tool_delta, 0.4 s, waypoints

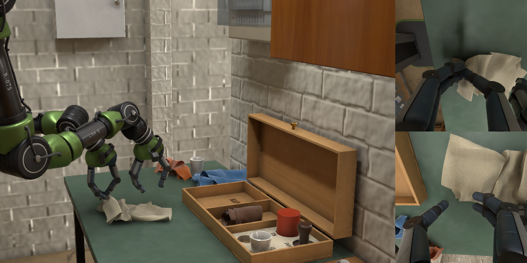R -141 506 1479, 3 100 8, -91 6 -41, 44, tips 0 -32 145, 12 29 147, -12 29 147. L -279 524 1453, 3 100 0, 96 -3 27, 0, tips 0 8 143, 12 -2 145, -12 -3 146. Base. Camera 586, 0 23 97, 100 0 0

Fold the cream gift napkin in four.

R534514461524479519506t500498500i500504500m500505500 L510510454490501496500t500480489i500515492m500517491 B500500500
